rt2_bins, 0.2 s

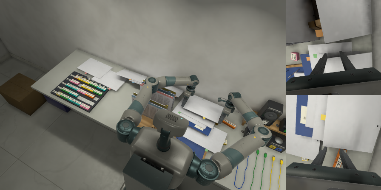R 687 -263 53, -14 2 -99, 99 -3 -14, 54. L 695 57 56, -13 5 -99, 99 -2 -13, 54. Base. Camera -367 -103 1387, 56 30 -77, 49 -87 2

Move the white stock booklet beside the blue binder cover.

0 129 128 122 128 128 128 148 128 129 122 128 128 128 148 128 128 128
